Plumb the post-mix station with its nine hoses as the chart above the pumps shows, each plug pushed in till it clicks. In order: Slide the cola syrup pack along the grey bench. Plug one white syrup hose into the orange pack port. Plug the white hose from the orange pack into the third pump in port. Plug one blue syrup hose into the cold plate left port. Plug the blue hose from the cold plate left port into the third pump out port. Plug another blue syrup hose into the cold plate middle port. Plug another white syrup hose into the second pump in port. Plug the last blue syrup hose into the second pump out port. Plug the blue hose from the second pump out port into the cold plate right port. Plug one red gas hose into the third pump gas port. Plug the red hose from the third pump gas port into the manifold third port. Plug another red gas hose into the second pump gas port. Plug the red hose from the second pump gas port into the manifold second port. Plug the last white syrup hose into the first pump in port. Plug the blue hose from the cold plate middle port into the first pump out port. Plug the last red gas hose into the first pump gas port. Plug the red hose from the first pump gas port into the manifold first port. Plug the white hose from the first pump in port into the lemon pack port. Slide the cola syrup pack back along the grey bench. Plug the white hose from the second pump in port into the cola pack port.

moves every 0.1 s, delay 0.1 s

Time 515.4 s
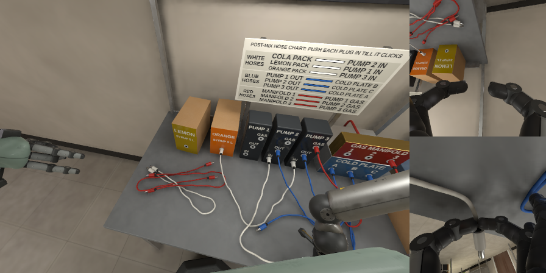C548 R604681259536591480579481558000t500490629i523578645m500508631r477577645e632566285 L390602326531574559411500546026t500523629i523398629m500479630r477397629e356552209

hold
R501502500
hold
Rr500501500
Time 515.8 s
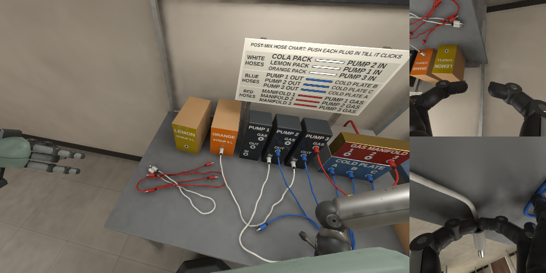C548 R605683259535592484578480560000t500490629i523579645m500508631r477577645e635567281 L390602326531574559411500546026t500523629i523398629m500479630r477397629e356552210

R501502501t500513490i500505497m500477481r500507497
R501502502t500498497i500514492m500498494r500516491e502501497
R501502504t500487500i500517489m500513499r500518489e502502495
R501501503t500484501i500518488m500517499r500514491e502501496
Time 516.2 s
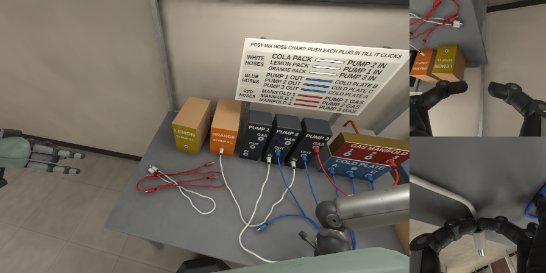C548 R605683259535592484578480560000t500490629i523584642m500508631r477584642e635567280 L390602326531574559411500546026t500523629i523398629m500479630r477397629e356552210

R501500502t500484502i500512491m500517501r500512491e502501496
R500497501t500490501i500507494m500509501e503500495
R498490500t500496502m500502501e504499493
R497484501t500499500i500503497r500502498e504498492
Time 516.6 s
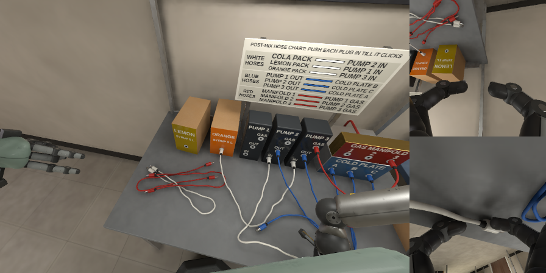C548 R605683260535592484578481560032t500475629i523601631m500524630r477601631e636568278 L390602326531574559411500546026t500523629i523398629m500479630r477397629e356552209

R496480501t500502500i500504496e504498492
R496479501i500504496m500499500e503496496
R497481501i500504496
R497484502
